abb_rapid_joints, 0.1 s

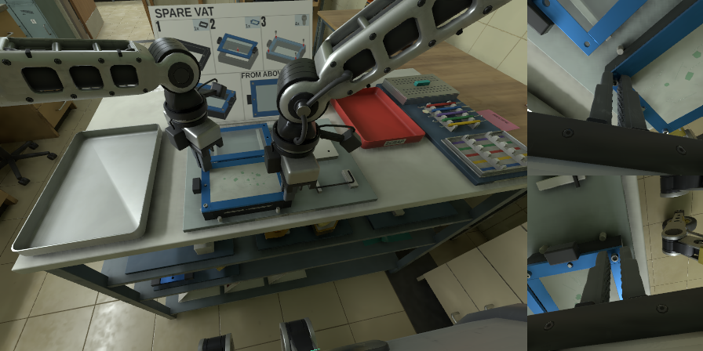R joints 126 21 -136 119 -69 49 165, 356 -102 62, -1 0 -100, -100 -2 0, 13. L joints 96 22 -104 91 96 -79 -166, 458 61 61, 0 0 -100, -81 -59 0, 8. Torso joints 394. Base. Head -10 50. Camera 116 -13 412, 63 -11 -77, -17 -99 0
T_ROB_R: MoveAbsJ [126.2,20.7,-136.2,119.3,-68.9,49.3,165.1], vmax, fine, tool0;
T_ROB_R: g_MoveTo 12.6;
T_ROB_L: MoveAbsJ [96.4,22.0,-103.6,91.1,95.7,-78.8,-166.1], vmax, fine, tool0;
T_ROB_L: g_MoveTo 7.5;
Set_torso [393.6];
Set_base [0.0,0.0,0.0];
Set_head [-9.6,50.3];

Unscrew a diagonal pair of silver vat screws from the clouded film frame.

T_ROB_R: MoveAbsJ [123.9,22.8,-133.4,119.3,-71.5,52.5,142.6], vmax, fine, tool0;
T_ROB_R: g_MoveTo 0.1;
T_ROB_L: MoveAbsJ [97.3,21.8,-104.7,91.1,96.5,-78.0,-142.6], vmax, fine, tool0;
T_ROB_L: g_MoveTo 0.3;
